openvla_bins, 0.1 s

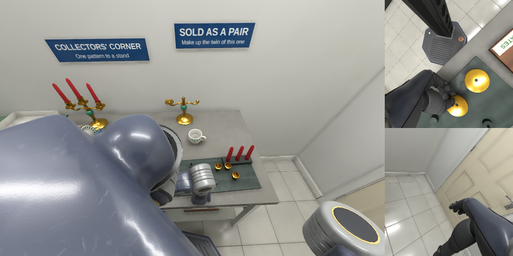R 495 434 236, 0 69 72, 82 -41 40, 96, tips 15 -12 123, 21 106 124, 4 106 125, -13 107 122, -28 104 102. L 19 263 624, 4 0 100, 4 -100 0, 0, tips 15 -41 124, 24 -53 126, 6 -55 125, -10 -40 63, -21 -39 57. Base. Head 55 46. Camera 664, 0 -69 -72

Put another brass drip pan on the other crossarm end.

128 128 128 128 128 128 255 128 128 128 128 128 128 128 128 128 128 128 128 128 128 128 128 127 126 128 128 128 0 128 128 128 128 128 128 128 128 128 128 128 127 129 128 126 128 128 128 128 128
